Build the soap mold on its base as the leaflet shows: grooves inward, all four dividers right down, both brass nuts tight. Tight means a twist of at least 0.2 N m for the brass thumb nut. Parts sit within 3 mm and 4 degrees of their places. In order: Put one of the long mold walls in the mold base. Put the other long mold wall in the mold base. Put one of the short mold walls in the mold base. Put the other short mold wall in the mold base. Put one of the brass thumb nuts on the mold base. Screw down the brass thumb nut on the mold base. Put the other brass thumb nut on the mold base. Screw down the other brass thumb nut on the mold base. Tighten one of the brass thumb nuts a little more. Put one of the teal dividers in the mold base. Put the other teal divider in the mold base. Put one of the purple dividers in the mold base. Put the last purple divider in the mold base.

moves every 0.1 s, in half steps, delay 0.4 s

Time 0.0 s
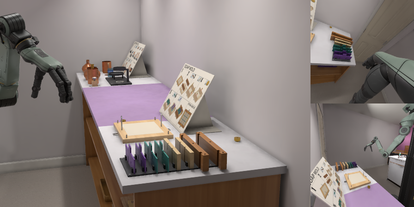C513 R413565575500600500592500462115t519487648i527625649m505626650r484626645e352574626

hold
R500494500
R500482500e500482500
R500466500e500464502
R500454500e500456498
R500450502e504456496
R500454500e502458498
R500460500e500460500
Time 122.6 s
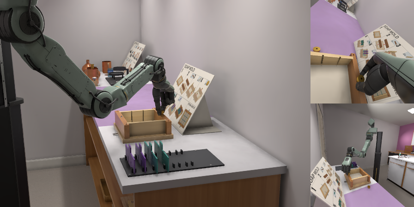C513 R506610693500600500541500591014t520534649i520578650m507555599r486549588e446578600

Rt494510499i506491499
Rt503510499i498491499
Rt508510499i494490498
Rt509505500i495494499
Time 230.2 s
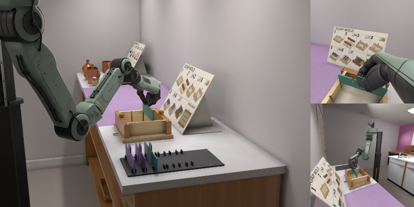C513 R491598689494587550597494522000t520547648i530564650m508565649r486551567e426594586

R498530498498500498500
R498536498
R500536500
R500536500
R500532500
R500524498
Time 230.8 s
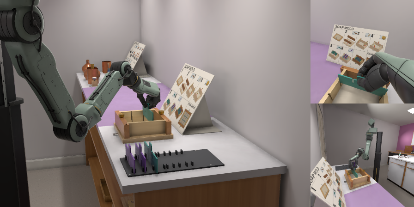C513 R491602689494587549597494522000t520547648i530564650m508565649r486551567e425595585

R500516498
R500508498
R500502500t501517494m499491495
hold
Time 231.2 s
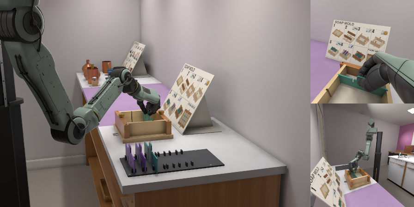C513 R491610689494587549597494522000t520547648i530564650m508565649r486551567e424597583

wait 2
Rt501509497i499495498m500496498
R500498500t501500500i500501500m501500500
Rt500499500m500501500
hold
Rt500499500i500501500m499501500
R500496500
R500480500t500495500i500505500m500505500r500500501
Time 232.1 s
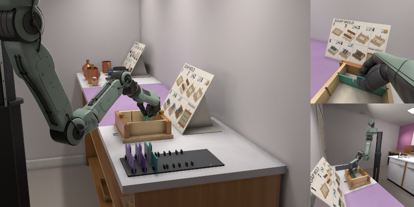C513 R491611688494587549597494522002t520545648i531566650m508566650r486551567e423597582

R500462494t500495500i500506500m501506500r500498506
R500452470
R503452438500500502500t500499500r500499506
R505462405498498504500r500499506
R507472383496498506500r500499506
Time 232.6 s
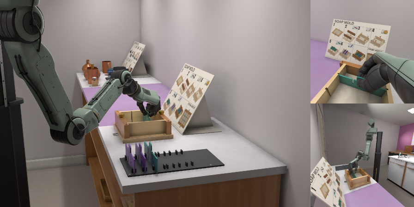C513 R491610689494587549597494522004t519544648i531567650m507567650r486551567e424597583

R506482375496498506500
R506488375496496506500
R504492375r500500501
R506496373496498504500
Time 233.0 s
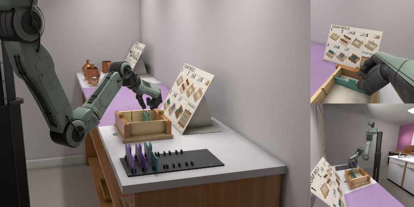C513 R491599676494587549597495522014t519540648i531572650m508573650r486549575e424598578

R506500371496498504500
R506504373496498504500
R504508377
R505510379
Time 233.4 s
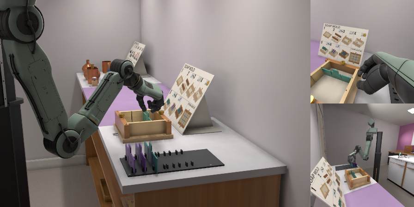C513 R493596649490587548597498524014t519540648i531573650m508573650r486548579e421603564

R505514383
R505520389498498500500
R503524406
R502528426498500498500
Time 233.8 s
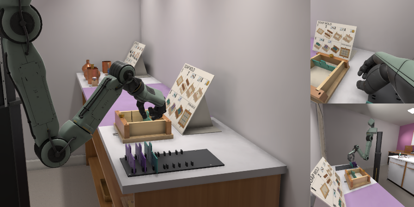C513 R494596621488588546597501525014t519540648i531573650m508573650r486548580e415605553

R502526454
R500522476
R501514490
R500506496
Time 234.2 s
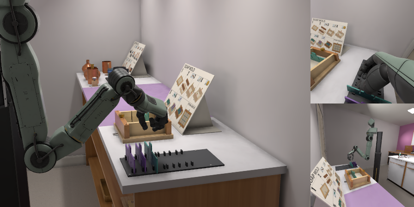C513 R494600597487588546597501526014t519540648i531573650m508573650r486548580e408606547

hold
hold
R500500500
hold
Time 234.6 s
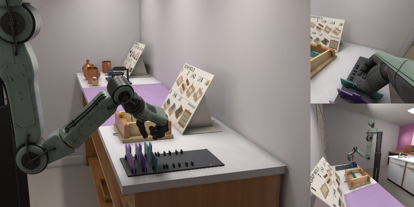C513 R495605590488588546597500525014t519540648i531573650m508573650r486548580e404606546

hold
R500512500
R500524500
R500532500
R500534500500500498500
R500530500
